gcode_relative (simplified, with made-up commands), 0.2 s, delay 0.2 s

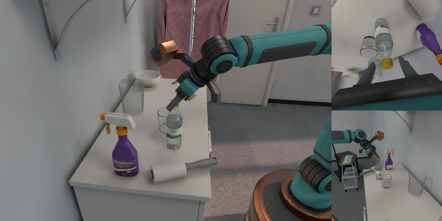R 337 639 1052, 49 31 -82, -54 84 0, 65. Camera -231 998 1413, 75 -43 -51, -49 -87 0

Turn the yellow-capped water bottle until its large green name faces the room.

G4 P0
